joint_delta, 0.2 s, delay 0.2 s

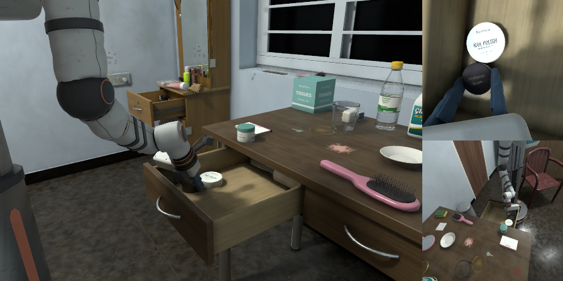R joints -18 6 75 -11 -31 -148, 323 -296 645, 45 -17 -88, -36 -93 0, 58. Torso joints 816. Camera -427 -505 1079, 91 20 -36, 21 -98 -2

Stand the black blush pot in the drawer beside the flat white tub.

R500501500502501499515
